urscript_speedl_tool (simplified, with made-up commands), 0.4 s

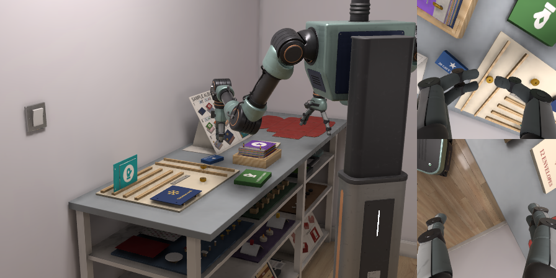R 492 605 2408, -5 99 9, -59 -10 80, 126, tips 0 -81 142, 12 79 144, -12 80 144. L 50 614 2210, -2 100 2, 1 2 -100, 24, tips 0 21 130, 12 -20 131, -12 -20 131. Base. Camera 741, 0 26 96, 100 0 0

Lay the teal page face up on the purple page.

right: speedl(in_tool([0.001, 0.000, 0.000, 0.00, 0.00, 0.00]), a=5)
right: rq_move(0)
right: set_thumb([0.000, 0.000, 0.000])
right: set_index([0.000, 0.000, 0.000])
right: set_middle([0.000, 0.000, 0.000])
left: speedl(in_tool([-0.211, 0.090, -0.015, 0.00, -0.01, -0.73]), a=5)
left: rq_move(206)
left: set_thumb([0.000, 0.000, 0.000])
left: set_index([0.000, 0.000, 0.000])
left: set_middle([0.000, 0.000, 0.000])
set_base([0.000, 0.000, 0.000])
